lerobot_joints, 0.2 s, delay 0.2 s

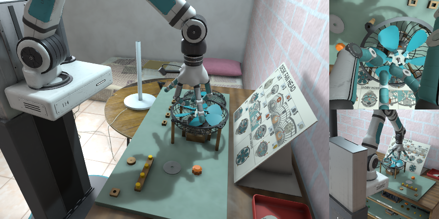R joints -17 20 111 3 48 -37, 532 154 175, 1 4 -100, 61 79 4, 18, tips 0 -17 133, 112 -37 130, 10 14 133, -10 13 132, -113 -37 129. Torso joints 674. Base. Camera 731 -505 567, -35 78 -52, 91 41 0
{"j1.pos": -17.1, "j2.pos": 19.9, "j3.pos": 110.6, "j4.pos": 2.6, "j5.pos": 48.3, "j6.pos": -37.0, "grip.pos": 11, "thumb_x.pos": 0.0, "thumb_y.pos": -16.9, "thumb_z.pos": 132.7, "index_x.pos": 112.1, "index_y.pos": -36.5, "index_z.pos": 129.9, "middle_x.pos": 10.4, "middle_y.pos": 13.8, "middle_z.pos": 133.0, "ring_x.pos": -10.1, "ring_y.pos": 13.1, "ring_z.pos": 132.3, "little_x.pos": -112.6, "little_y.pos": -37.0, "little_z.pos": 129.2, "t1.pos": 673.9, "forward.pos": 0.0, "left.pos": 0.0, "turn_left.pos": 0.0}

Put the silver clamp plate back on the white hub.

{"j1.pos": -15.8, "j2.pos": 19.2, "j3.pos": 111.0, "j4.pos": 1.6, "j5.pos": 48.8, "j6.pos": -42.7, "grip.pos": 11, "thumb_x.pos": 0.0, "thumb_y.pos": -17.1, "thumb_z.pos": 132.9, "index_x.pos": 112.6, "index_y.pos": -36.8, "index_z.pos": 129.7, "middle_x.pos": 10.6, "middle_y.pos": 13.8, "middle_z.pos": 133.0, "ring_x.pos": -10.1, "ring_y.pos": 13.3, "ring_z.pos": 132.3, "little_x.pos": -112.6, "little_y.pos": -37.1, "little_z.pos": 129.4, "t1.pos": 673.9, "forward.pos": 0.0, "left.pos": 0.2, "turn_left.pos": 0.0}
